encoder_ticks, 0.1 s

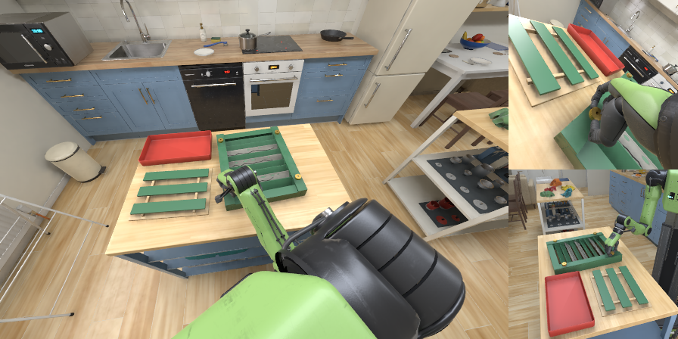R joints 2 1 123 -89 2, 465 -161 52, 0 0 -100, 100 -2 0, 8, tips 11 30 106, 24 62 108, 6 44 71, -10 41 63. Torso joints 752. Base. Head -35 52. Camera 111 -43 650, 51 -35 -79, -57 -82 0
2072,2060,3452,1041,2067,8,11,30,106,24,62,108,6,44,71,-10,41,63,752,0,0,2048,1651,2639

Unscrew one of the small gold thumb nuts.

2073,2060,3450,1042,2067,0,9,38,104,26,56,106,6,44,71,-10,41,63,752,0,0,2048,1652,2639
